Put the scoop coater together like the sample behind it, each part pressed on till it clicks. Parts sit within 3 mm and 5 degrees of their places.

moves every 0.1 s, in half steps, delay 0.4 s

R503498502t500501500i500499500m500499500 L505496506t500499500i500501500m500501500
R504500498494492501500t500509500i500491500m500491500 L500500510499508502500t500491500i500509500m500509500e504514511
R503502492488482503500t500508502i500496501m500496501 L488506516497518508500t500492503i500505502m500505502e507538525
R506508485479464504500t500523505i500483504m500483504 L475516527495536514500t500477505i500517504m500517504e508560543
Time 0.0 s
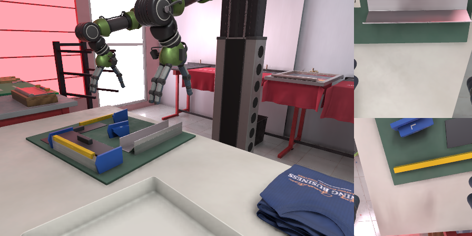C519 R422549509501600500431501428126t500425646i512574647m488574647e467462555 L494538424500600500569500572126t500575645i512426647m488426647e535442467

R508512479470448507500t500503499i500497499m500497499 L463526537491552518500t500497499i500503499m500503499e508564553
R515512476464432508500t500499498i500499499m500499499 L454530548490566520500t500502497i500500498m500500498e508566563
R518508479462422511500t500494496i500503497m500503497 L451532556489576522500t500507496i500497497m500497497
R524500485466414512500t500509501i500494501m500494501 L457528565490582520500t500493501i500505501m500505501
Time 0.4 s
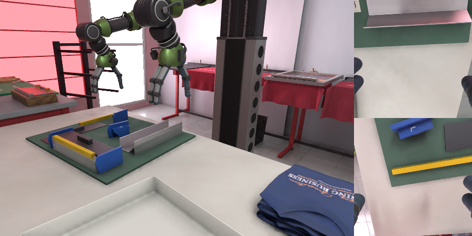C519 R423549508500600496435497424118t500433647i512568647m488568647e468463556 L493539425498600499573502568119t500568647i512432648m488432648e536444469

R528494493469410515500t500530501i500477502m500477502 L466522572490584517500t500471502i500522503m500522503
R532488504475408517500t500507501i500494501m500494501 L479514579488584513500t500492501i500506501m500506501
R535482513481408518500t500489498i500506498m500506498 L490508584488586509500t500509498i500495498m500495498
R535476526489408522500 L504500588486586505500
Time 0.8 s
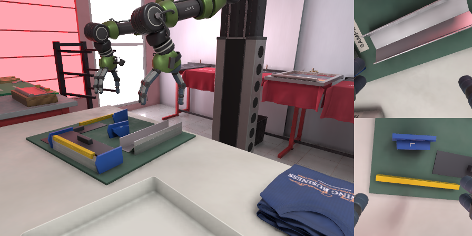C519 R424551503500597476468477408110t500436646i512564647m488564647e475471561 L485544432486599498592514536112t500565646i512436647m488436647e538457479

R535472536494406525500i500509498m500509498 L518492590487586500500
R534468548500406527500 L534482592485586496500t500504499
R533464557506408529500 L546472592485586494500
R527458567513410532500 L562462588483584490500
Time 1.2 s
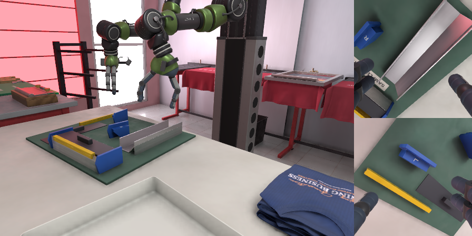C519 R429549503507593464521464409096t500444647i512557648m488557648e485479571 L481547445478598501597522487097t500557647i512443648m488443648e545470494

R521450576519412534500 L574452585481584486500
R516444579524418535500 L583446576479576482500
R512442578527426535500 L585442563480568480500
R506448569525440531500 L574448548483554482500
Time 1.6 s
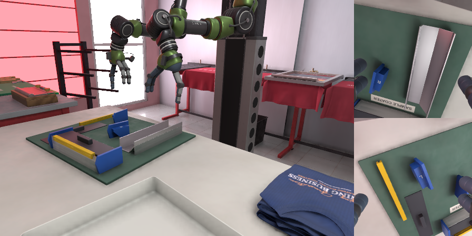C519 R435544511511595470570471434109t500436646i512562647m488562647e495485582 L486544460481598503579517441110t500564646i512438647m488438647e558481508

R502458554519454524500 L558458533487540488500
R501472536514470515500 L537474520492526491500
hold
hold
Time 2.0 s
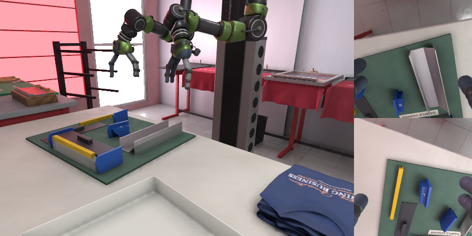C519 R437536524502599486596494471110t500436646i512562647m488562647e505488593 L500535472491600497547502412110t500564646i512438646m488438646e575487520

L503498502
hold
hold
hold
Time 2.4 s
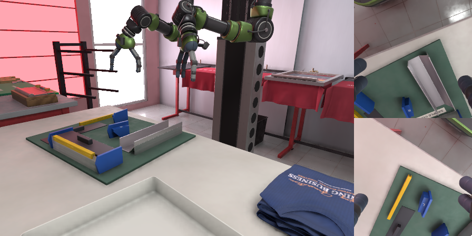C519 R437531530495600493599504488110t500436646i512562647m488562647e510489599 L506531475495600494533496406110t500564646i512438646m488438646e584489523

hold
R503498502
R503498502 L503498502
hold
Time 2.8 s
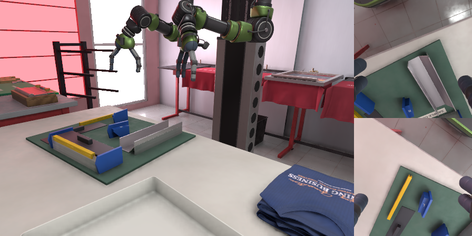C519 R437531530495600494599504488110t500436646i512562647m488562647e510489599 L506531475495600494533496406110t500564646i512438646m488438646e584489524

hold
hold
L502500501
B503500501
B510498502
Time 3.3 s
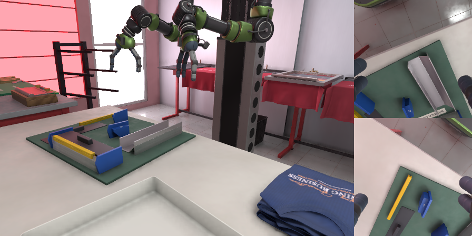C519 R437531530495600493599504488110t500436646i512562647m488562647e510489599 L506531476495600494533496406110t500564646i512438646m488438646e584489524

B520497504
B530495506
B539494509
B546492510
B552492511
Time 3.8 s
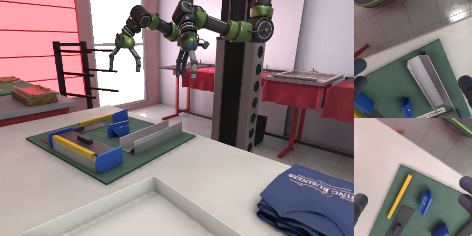C519 R437531529495600493599504489110t500436646i512562647m488562647e508489598 L506531475495600494533496406110t500564646i512438646m488438646e583489523

B555492512
B557492513
B556491512
B554491512
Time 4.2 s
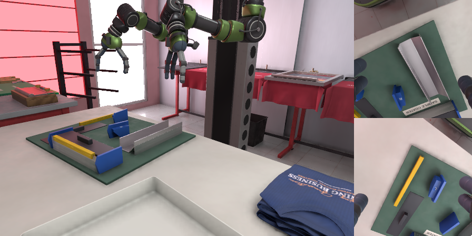C519 R423531514495600493600504491110t500436646i512562647m488562647e496489587 L494531462495600493536496407110t500564646i512438646m488438646e572489514

B550492511
B545493510
B537494508
B528496506
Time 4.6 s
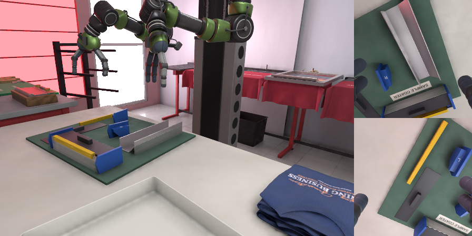C519 R408531496496600493600504494110t500436646i512562647m488562647e476489570 L480531446495600493539496408110t500564646i512438646m488438646e555489499

B519498504
B509499502
hold
hold
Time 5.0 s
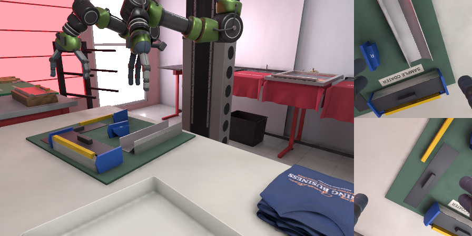C519 R394531478496600493600504498110t500436646i512562647m488562647e461489556 L467531431496600493542496409110t500564646i512438646m488438646e542489487

hold
hold
hold
hold
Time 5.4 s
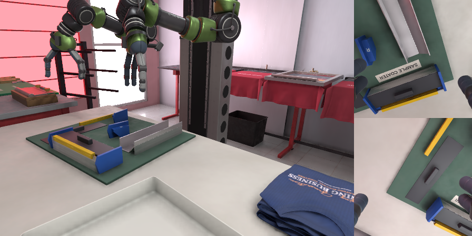C519 R392531475496600493600504498110t500436646i512562647m488562647e458489552 L466531428496600493542496410110t500564646i512438646m488438646e539489484

hold
hold
R504496504
hold
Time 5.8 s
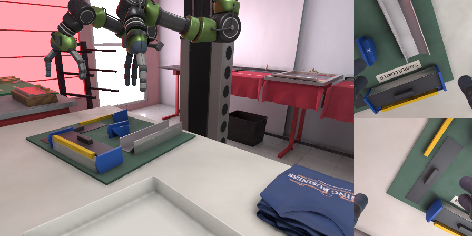C519 R392531475496600493600504498110t500436646i512562647m488562647e458489552 L466531428496600493542496409110t500564646i512438646m488438646e539489484

hold
hold
R506502503493512502500t500502500i500498500m500498500 L500502503499488507500t500498500i500503500m500503500
R513506506487524502500t500510500i500489500m500489500 L498506509498476514500t500490500i500511500m500511500
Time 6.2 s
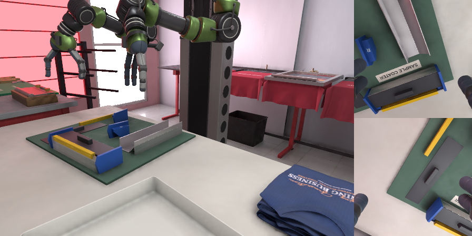C519 R392531475496600493600504498110t500436646i512562647m488562647e458489552 L466531428496600493542496410110t500564646i512438646m488438646e539489484

R522510512478542504500t500511500i500488500m500488500 L496512513496458526500t500489500i500512500m500512500
R529514516472556504500t500511500i500488500m500488500 L492516517494444533500t500489500i500512500m500512500
R533518517466568504500t500511500i500488500m500488500 L492520520495432538500t500489500i500512500m500512500
R536522517462576503500t500511500i500488500m500488500 L490522520496426540500t500489500i500512500m500512500
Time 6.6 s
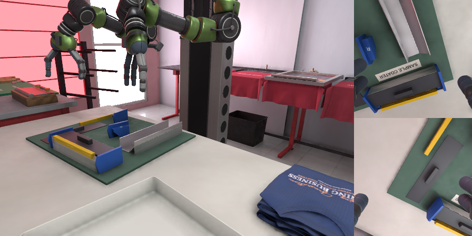C519 R393531475495600491600504495108t500437646i512562647m488562647e458489552 L466531428494600493545496411107t500563646i512439646m488439646e539489484

R539524517460582499500t500511500i500495500m500495500 L488524522501422541500t500489500i500505500m500505500
R540524518460586493500t500504500i500495500m500495500 L487526520508418542500t500496500i500505500m500505500
R540526518460588485500t500500499i500499500m500499500 L487526520515418540500t500500499i500501500m500501500
R542526519459588479500t500508499i500492500m500492500 L487526520520418540500t500492499i500508500m500508500
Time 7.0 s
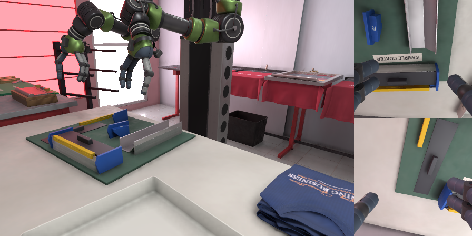C519 R397534477488597478593503463078t500451646i512546647m488546647e461489557 L464534431479597486571505430078t500549646i512454646m488454646e542489485

R542526519462588473500t500503500i500498500m500498500 L485526522526418537500t500497500i500502500m500502500
R542526519463586469500t500512499i500491499m500491499 L484526521529418537500t500489499i500508499m500508499
R542526519466586463500t500498500i500501500m500501500 L484526521534420534500t500502500i500498500m500498500
R542526519468586460500i500502500m500502500 L484526521537420531500
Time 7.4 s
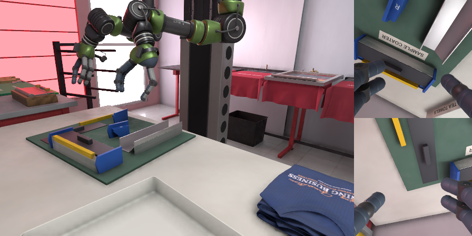C519 R403537479478592466569490428067t500457646i512541647m488541647e464489564 L462538434466592478590524463067t500543646i512459646m488459646e544489486

R540526518471586457500 L484524521541420529500
R542526516474584455500 L483524522542420525500
R542526519478584453500 L483524522545420522500
R543526518481584453500 L483526522545420519500
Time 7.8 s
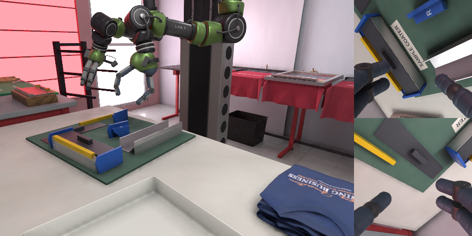C519 R411543482473587458516462409055t500464645i512536646m488536646e465488567 L458543438458587474586547518056t500536645i512464646m488464646e544489486

R542526516485586451500 L484526521545418513500
R542526516488586451500 L484526521546418509500
R542524516493588451500 L483524519544418505500
R542524516499588453500 L481524521544418502500
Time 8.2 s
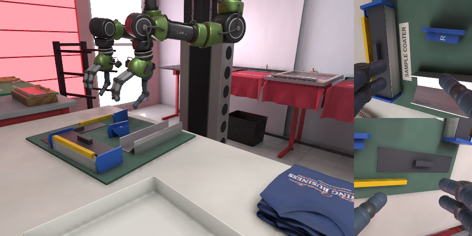C519 R417547485475587458462451421062t500460645i512539647m488539647e467488569 L455547441458587476560547565062t500540645i512461647m488461647e544489485

R540524515505588456500 L481522521542418495500
R540524515511588458500 L481522521539416490500
R539524514517590461500 L483524519537416483500
R537524512522588464500 L483524519534418477500
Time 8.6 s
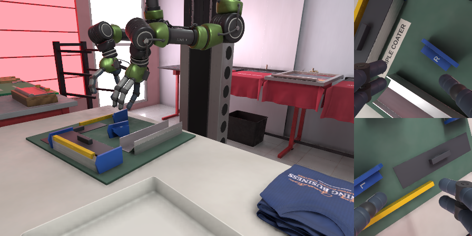C519 R423551487479590463422461450062t500460645i512539647m488539647e470487570 L453551444463591480525531592062t500540645i512461647m488461646e542489484

R536522511525584469500 L482520516531424474500
R532520510527574473500 L484518515527430473500
R527514509523560478500 L486514512520444478500
R520510508518544484500 L491510510515458484500
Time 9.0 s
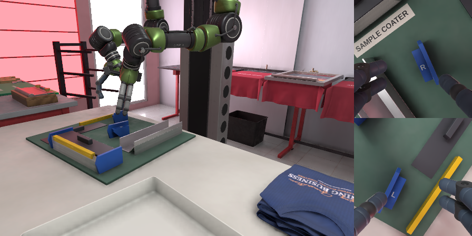C519 R431556489487597479401487502062t500460645i512539647m488539647e471487571 L449556448479597487473507596062t500540645i512461646m488461646e539489483

R512506505511526491500 L496504507509476490500
L500502506
hold
hold
